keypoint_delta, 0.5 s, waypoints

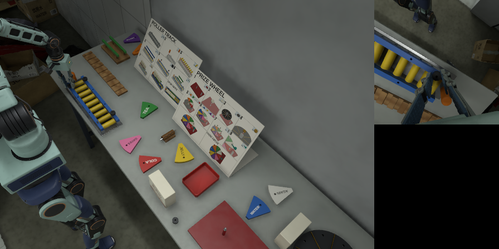R -599 1147 1102, 0 100 1, -100 0 8, 25. Base. Camera 1223, 1 80 59, 100 -1 0

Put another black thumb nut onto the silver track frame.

R500500500515500508485500492 B500500500
